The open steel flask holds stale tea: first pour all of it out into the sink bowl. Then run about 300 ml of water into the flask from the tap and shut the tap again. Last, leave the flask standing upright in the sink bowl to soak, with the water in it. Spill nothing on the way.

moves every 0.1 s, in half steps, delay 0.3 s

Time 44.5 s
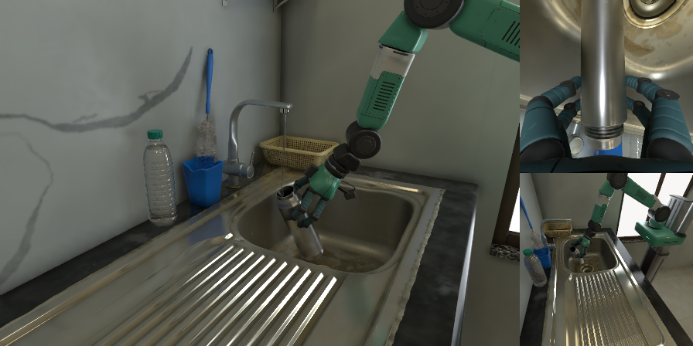C519 R522600468442580515501519402057t519459646i518532646m482531646r482461646e583480442

Ri502458482m502459483r502547482
R516494504499500510500i502458482m502460483r502547482
R541492510493498530500i502458482m502460483r502547482
R559494520487498547500i502458482m502459483r502547482
R558498527484498555500i502458482m502459483r502547482
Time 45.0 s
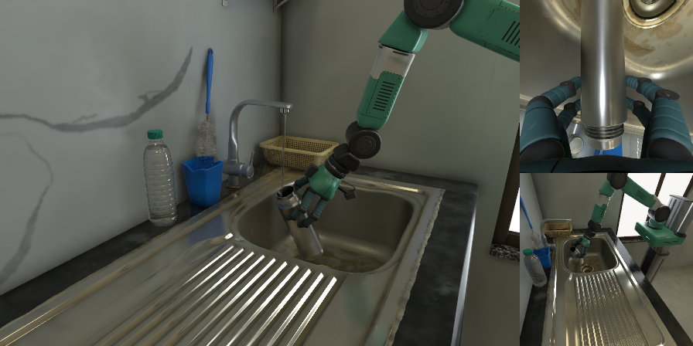C519 R522600468442580515501519402057t518459646i518533646m482531646r482461646e583480442

R545502529485498551500i502458482m502459483r502547482
R535506524488498542500i502458482m502459483r502547482
R527506519491498531500i502458482m502459483r502547482
R517506511494500520500i502458482m502459483r502547482
R507506504i502458482m502459483r502547482
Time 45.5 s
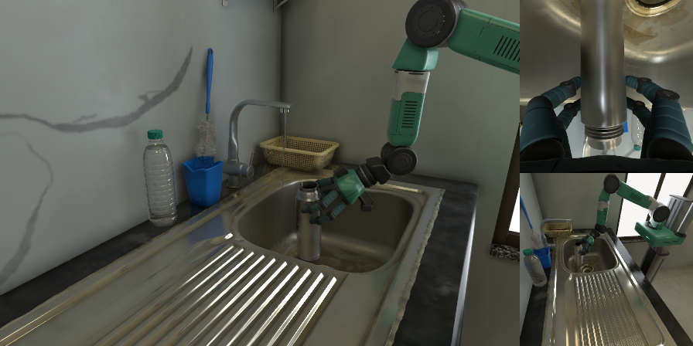C519 R533599472416554508497509400058t518459646i518533646m482531646r482461646e592488458

R503508500500500503500i502458482m502459483r502547482
R500508500i502458482m502459483r502547482
R501508501i502458482m502459483r502547482
R500504500i502458482m502459483r502547482
Ri502458482m502459483r502547482
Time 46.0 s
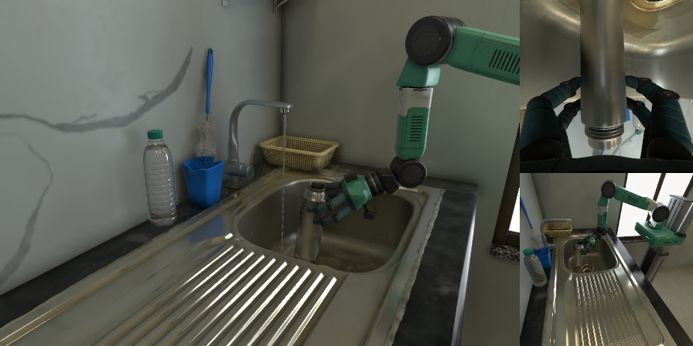C519 R535601474411544506496505400058t518459646i518533646m482531646r482461646e596497466

Ri502458482m502459483r502547482
Ri502458482m502459483r502547482
Ri502458482m502459483r502547482
Ri502458482m502459483r502547482
Ri502458482m502459483r502547482
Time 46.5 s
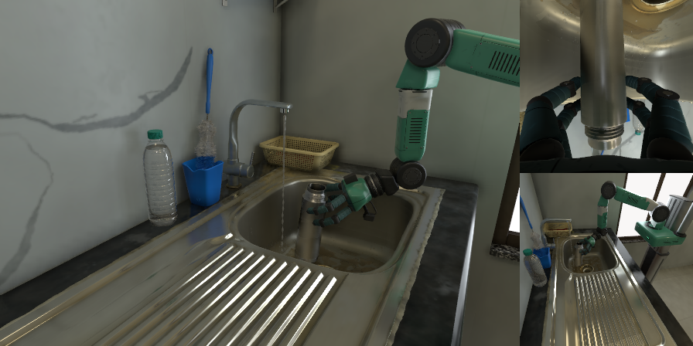C519 R535602474411544506496505400057t518459646i518532646m482531646r482461646e596499466

R500498500i502458482m502459483r502547482
Ri502458482m502459483r502547482
Ri502458482m502459483r502547483
Ri502458482m502459483r502547483
Ri502458482m502459483r502547482
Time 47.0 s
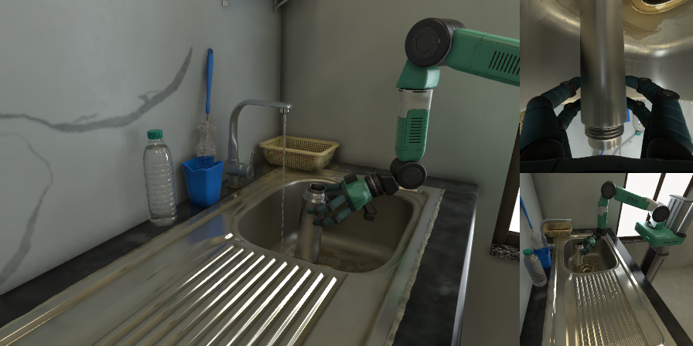C519 R535602474411544506496505400057t518459646i518532646m482531646r482461646e596498466

Ri502458482m502459483r502547482
Ri502458482m502459483r502547483
Ri502458482m502459483r502547483
Ri501458482m502459483r502547483
Ri501458482m501459483r501547483
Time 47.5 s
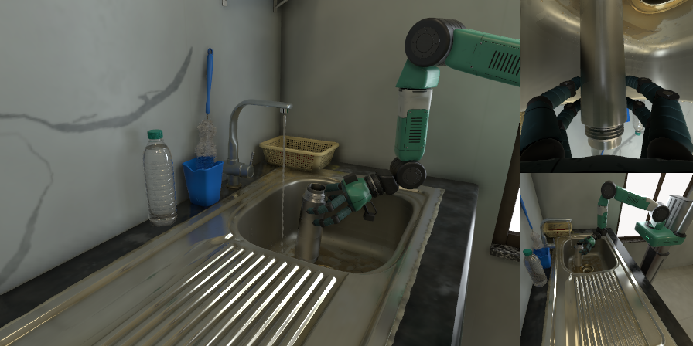C519 R535602474411545506496505400057t518459646i518532646m482531646r482461646e596498466

Ri501458482m501459483r501547483
Ri501458482m501459483r501547483
R500500500t500522495i501465487m501466488r501539488
Rt500509499i501486497m501486497r501516498
Rt500499500i500501500m500501500r500499500
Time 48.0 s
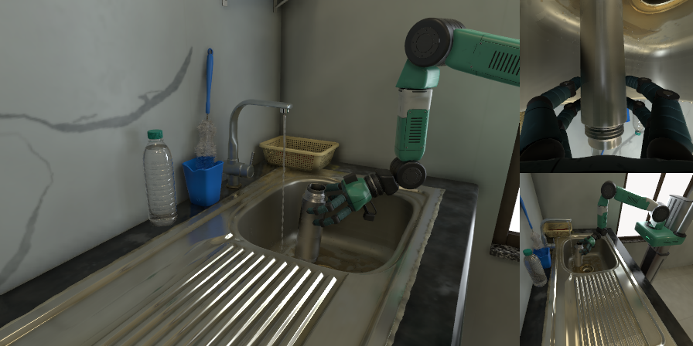C519 R535602474411545506496505400057t518459646i518532646m482531646r482461646e595498466

Rt500497500i500503500m500502500r500497500
Rt500495500i500504500m500504500r500496500
Rt500485500i500520500m500521500r500486500
Rt500483500i500524500m500530499r500479500
Rt500490500i500518500m500522499r500484500
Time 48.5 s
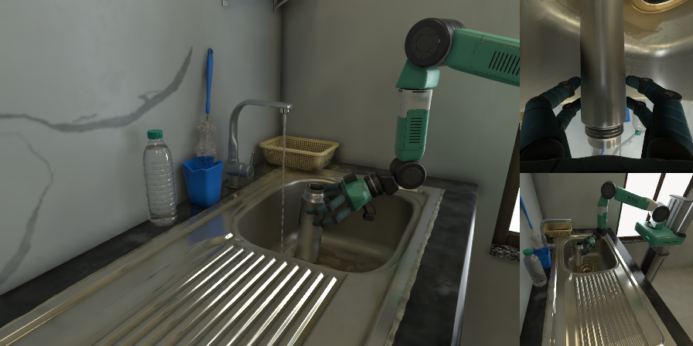C519 R535602474411544506496505400063t518456646i518535646m482534646r482458646e595498466

Rt500498500i500508500m500508500r500494500
Rr500501500
Rr500503500
hold
Rm500499500
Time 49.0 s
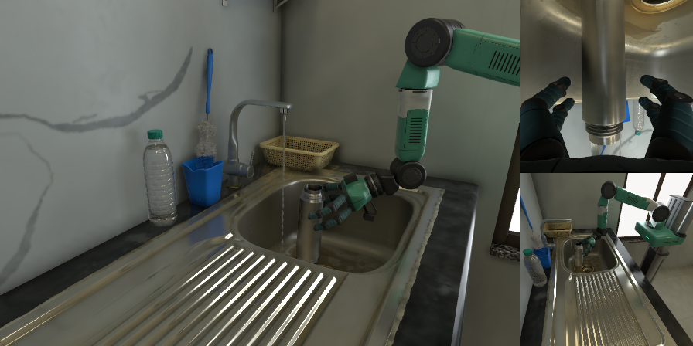C519 R535602474411544506496505400101t518441646i518558646m482560646r482439646e595498466

R501492499
R503480500
R506456500
R508434500
R510414499
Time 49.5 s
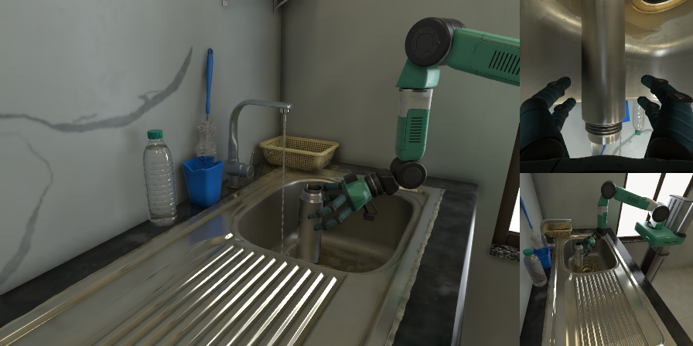C519 R535601474411544506496505400101t518442646i518558647m482558647r482442646e596498466

R508404500499500501500
R499402507499500504500
R489404517499500507500
R466414531497500514500
R447424543496498518500
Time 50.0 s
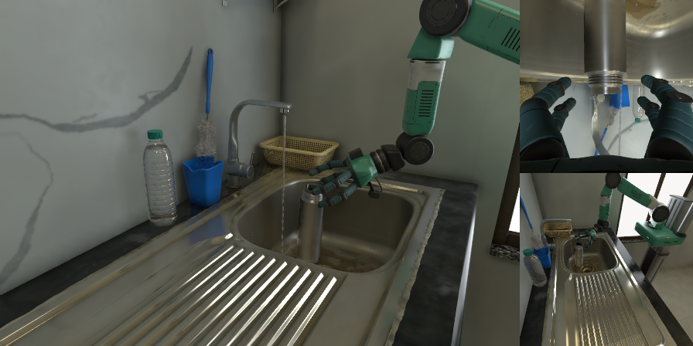C519 R537583474410544506496505400101t518442646i518558647m482558647r482442646e600483462

R430444555494498517500
R419460563497500514500
R415484564497500508500
R412498564
R416508560
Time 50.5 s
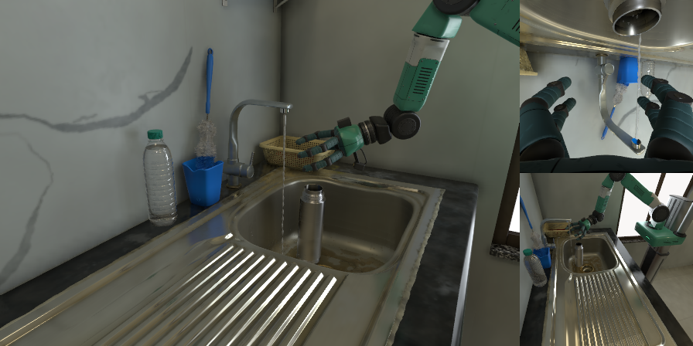C519 R526565484406534504496501400101t518442646i518558647m482558647r482442646e604473459

R422510555
R430512546
R440512539
R450510526
R459506515
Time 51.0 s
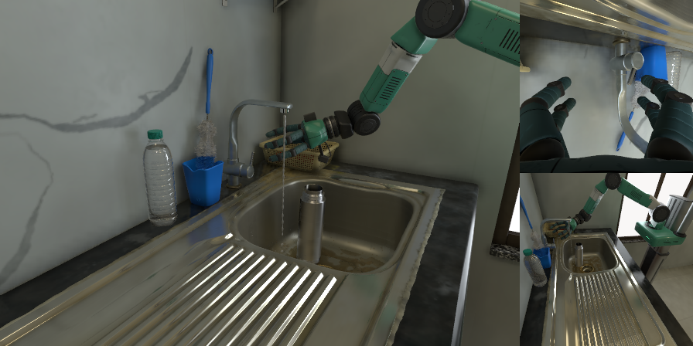C519 R506564498405531503497500400101t518442646i518558647m482558647r482442646e597484461

R472498503
R483494494
R487488487
R489488483
R489488480
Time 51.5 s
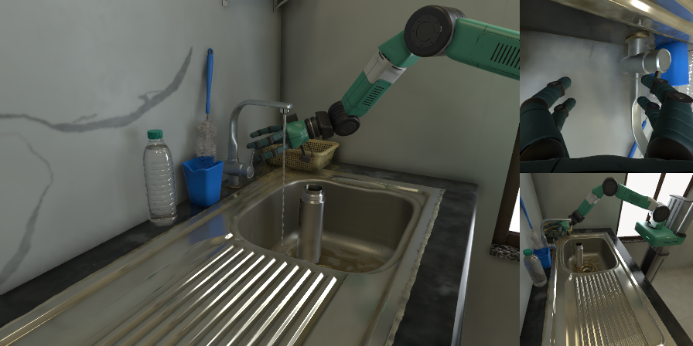C519 R496566503405531503496500400101t518442646i518558647m482558647r482442646e593493461

R486488477i500506499
R485488479i500508499
R485490479i500510499
R486492480i500512499
R487494482i500514498
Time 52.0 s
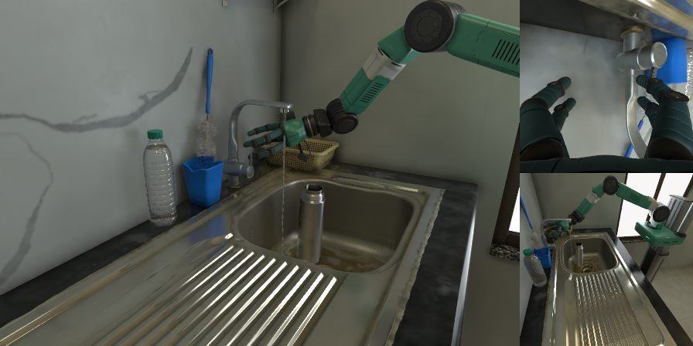C519 R495564500405532504497501400093t518442646i518551647m482558647r482442646e591491459

R490496484i500515498
R490498484i500517497
Ri500519497
Ri500522496
Ri500524495
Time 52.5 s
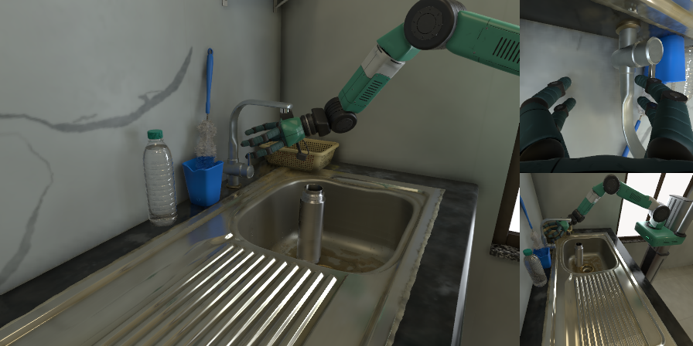C519 R493563498405532504497501400091t518442646i518549648m482558647r482442646e590489457

Ri500526495
Ri500528494
R490498487i500529493
R490498487497502503500i500531493
Ri500532492
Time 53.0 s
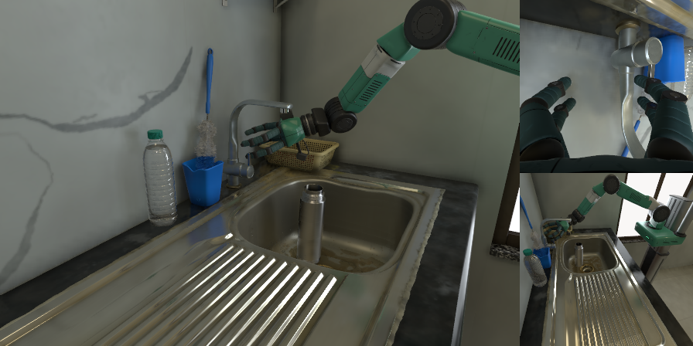C519 R493563497405532503497501400091t518442646i518549648m482558647r482442646e590489457

Ri500533491
Ri500534490
Ri500535490
Ri500536489
Ri500537489
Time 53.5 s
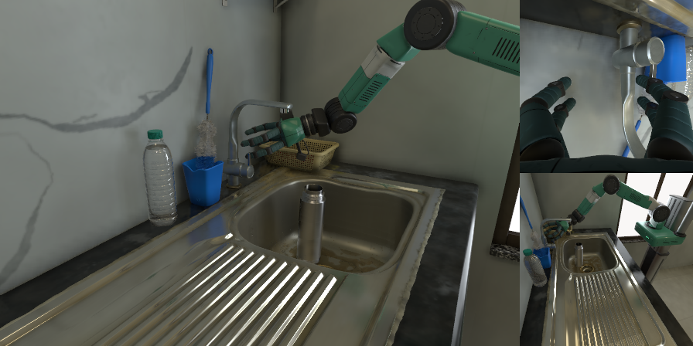C519 R493563498405532504496502400093t518442646i518551648m482558647r482442646e590489457

Ri500538488
Ri500538487
Ri500539487
Ri500539486
Ri500540485
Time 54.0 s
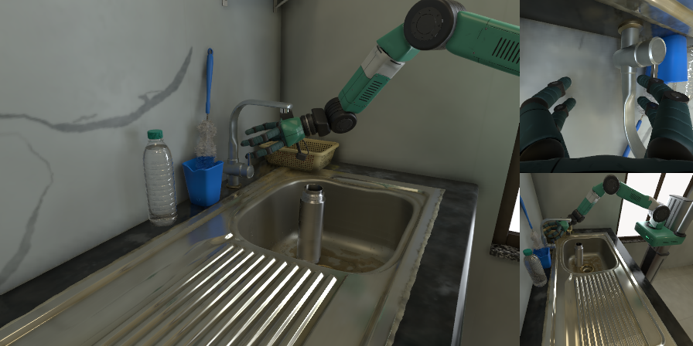C519 R493563498405531504496502400095t518442646i518553648m482558647r482442646e590489458

Ri500540485
Ri500541484
Ri500542484
R493498482i500542483
R494498486i500542483
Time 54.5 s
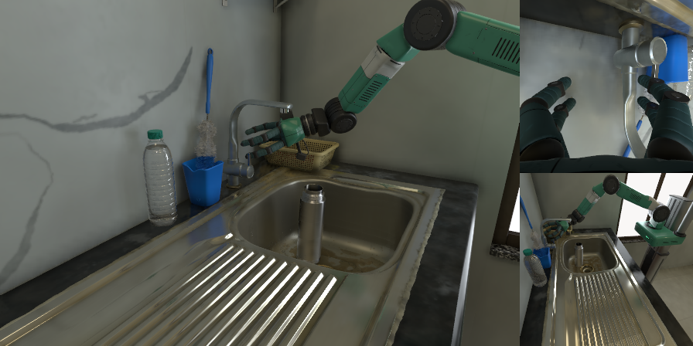C519 R493563499405531504496502400096t518442646i518554648m482558647r482442646e590489458

R501498493i500543483
R509498497i500542483
R524498496i500540483
R537496489i500536483
R554490475i500532484
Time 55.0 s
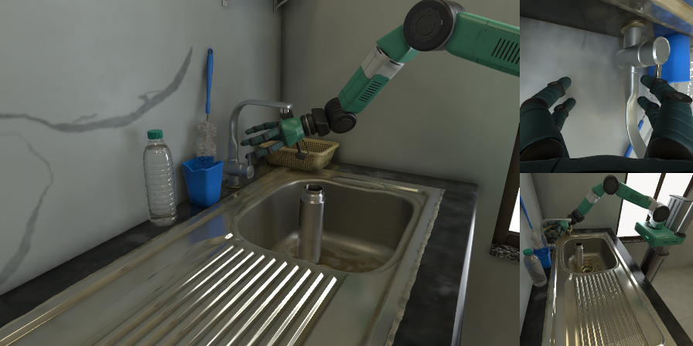C519 R493563499405531505496502400100t518442646i518558647m482558647r482442646e591490458

R564484462i500514493
R577476461i500478509
R582472458i500472510
R575468457i500475509
R564472462i500486504
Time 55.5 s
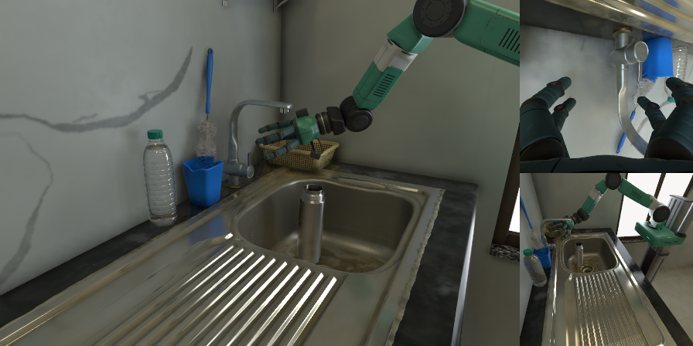C519 R505561496405531504496501400126t518442646i518587636m482558647r482442646e595483458

R547478474
R531486483
R514492492
Ri500499500
hold
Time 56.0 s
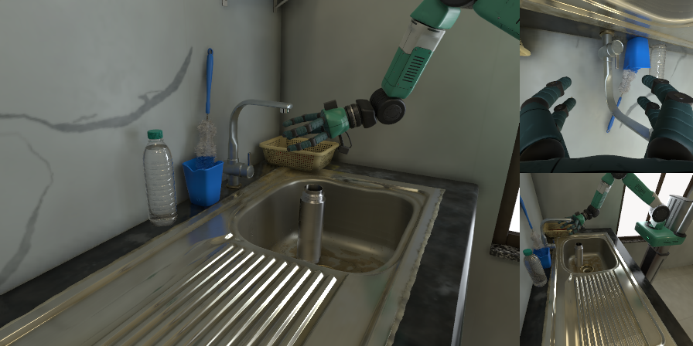C519 R520554487405531504496500400101t518442647i518559646m482558647r482442646e603470456

hold
hold
hold
hold
hold
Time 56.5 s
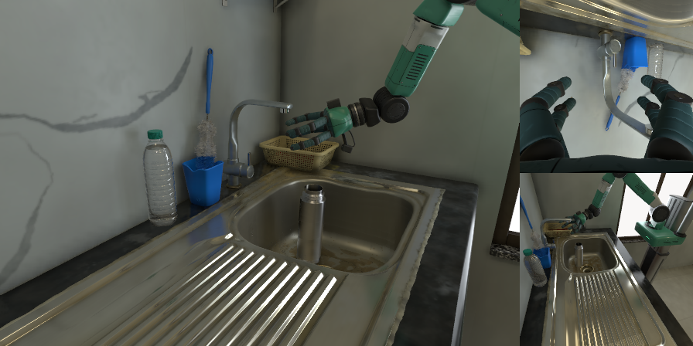C519 R521554486405531504496500400100t518442647i518558646m482558647r482442646e604468455

hold
hold
hold
hold
hold
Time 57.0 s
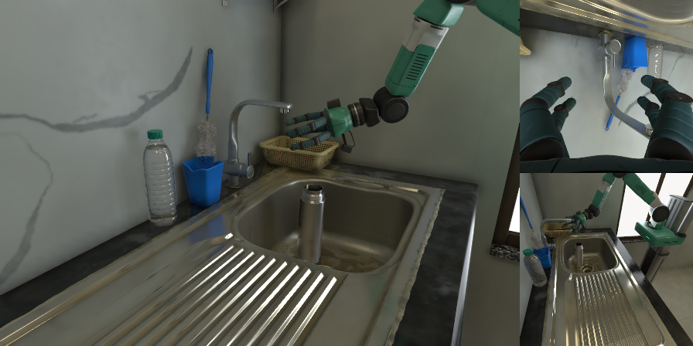C519 R521554486405531504496500400100t518442646i518558646m482558647r482442646e604468455

hold
hold
hold
hold
hold
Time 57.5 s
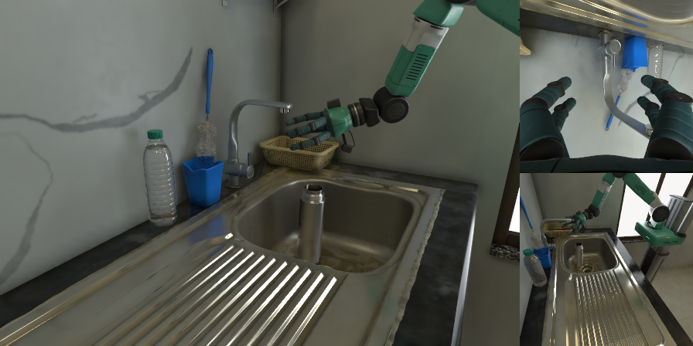C519 R521554486405531504496500400100t518442646i518558646m482558647r482442646e604468455

hold
hold
hold
hold
hold
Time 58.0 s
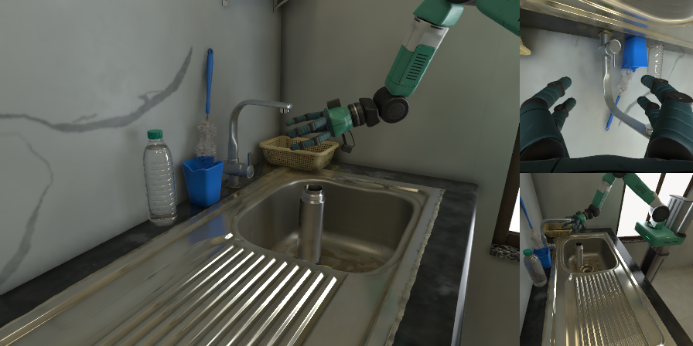C519 R521554486405531504496500400100t518442646i518558646m482558647r482442646e604468455

done
